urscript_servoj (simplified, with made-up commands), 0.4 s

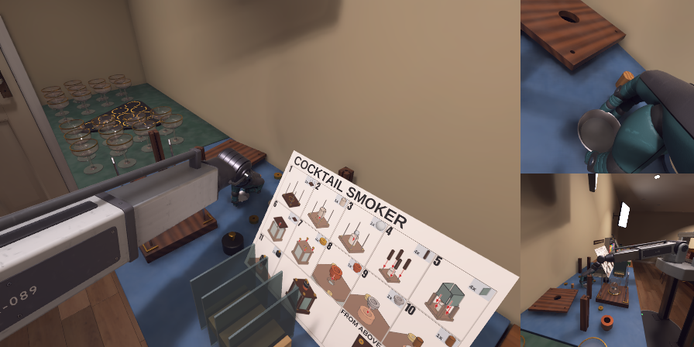R joints -6 78 187 18 -42 -9, 800 141 877, -3 21 -98, 99 17 0, 46, tips 15 15 122, 23 77 123, 7 73 123, -8 29 64, -17 31 56. Torso joints 706. Base. Camera 267 -362 1457, 65 52 -56, 61 -79 -2
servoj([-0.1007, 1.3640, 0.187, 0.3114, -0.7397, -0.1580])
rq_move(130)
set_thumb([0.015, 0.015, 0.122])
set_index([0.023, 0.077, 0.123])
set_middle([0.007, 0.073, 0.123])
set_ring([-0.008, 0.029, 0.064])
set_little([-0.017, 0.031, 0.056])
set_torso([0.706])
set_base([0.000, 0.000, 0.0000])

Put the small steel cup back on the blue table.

servoj([-0.1006, 1.3641, 0.188, 0.3119, -0.7412, -0.1581])
rq_move(122)
set_thumb([0.015, 0.013, 0.122])
set_index([0.023, 0.079, 0.123])
set_middle([0.007, 0.075, 0.123])
